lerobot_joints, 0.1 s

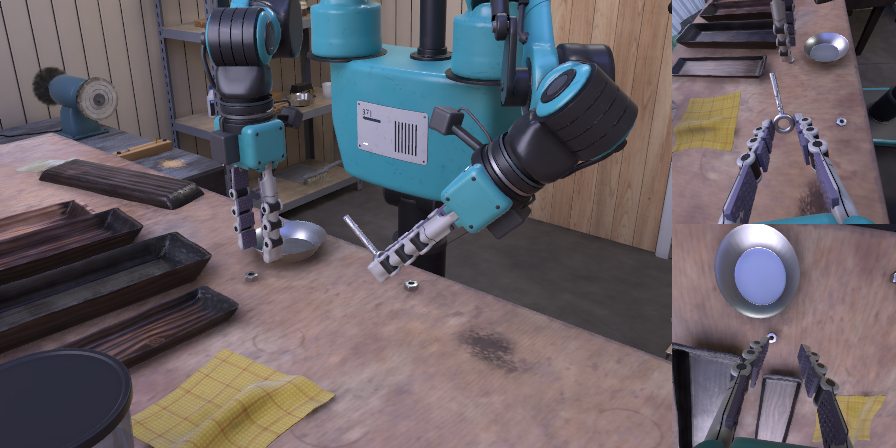R joints -32 63 123 0 90 38, 615 196 65, 0 1 -100, 10 99 1, 44. L joints 38 63 133 43 106 73, 597 406 100, 19 -68 -71, -97 -26 0, 30. Torso joints 317. Camera 1123 827 443, -66 -63 -41, -68 73 -3
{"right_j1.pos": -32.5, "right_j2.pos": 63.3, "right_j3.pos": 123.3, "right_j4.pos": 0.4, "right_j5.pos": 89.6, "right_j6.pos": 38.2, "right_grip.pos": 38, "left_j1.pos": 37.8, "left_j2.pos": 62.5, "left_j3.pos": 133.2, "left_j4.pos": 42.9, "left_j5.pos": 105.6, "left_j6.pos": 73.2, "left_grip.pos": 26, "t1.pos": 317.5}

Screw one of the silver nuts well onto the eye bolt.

{"right_j1.pos": -31.2, "right_j2.pos": 61.6, "right_j3.pos": 125.9, "right_j4.pos": 0.2, "right_j5.pos": 90.0, "right_j6.pos": 36.5, "right_grip.pos": 38, "left_j1.pos": 37.8, "left_j2.pos": 62.6, "left_j3.pos": 133.1, "left_j4.pos": 42.9, "left_j5.pos": 105.6, "left_j6.pos": 73.2, "left_grip.pos": 18, "t1.pos": 317.4}
